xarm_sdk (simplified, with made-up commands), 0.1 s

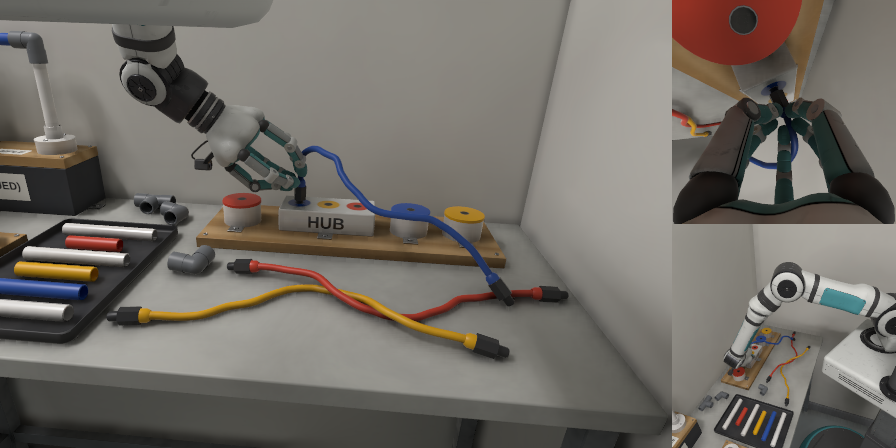R 626 198 108, 51 -60 -62, 46 -41 78, 19, tips 0 -16 147, 15 -5 146, 10 15 147, -10 15 147, -15 -5 146. Base. Camera 42 -190 321, 82 42 -39, 47 -88 4
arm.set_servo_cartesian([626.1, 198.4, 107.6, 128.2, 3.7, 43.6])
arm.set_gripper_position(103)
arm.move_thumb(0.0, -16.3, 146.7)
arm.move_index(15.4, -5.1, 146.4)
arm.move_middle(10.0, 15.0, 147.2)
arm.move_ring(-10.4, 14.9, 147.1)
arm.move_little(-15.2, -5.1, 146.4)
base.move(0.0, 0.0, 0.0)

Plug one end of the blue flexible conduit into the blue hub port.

arm.set_servo_cartesian([626.0, 197.9, 106.0, 131.1, 3.2, 43.8])
arm.set_gripper_position(22)
arm.move_thumb(0.0, -16.4, 146.7)
arm.move_index(16.1, -5.1, 146.7)
arm.move_middle(-11.0, 6.0, 136.2)
arm.move_ring(11.6, 8.9, 137.0)
arm.move_little(-15.9, -5.2, 146.8)
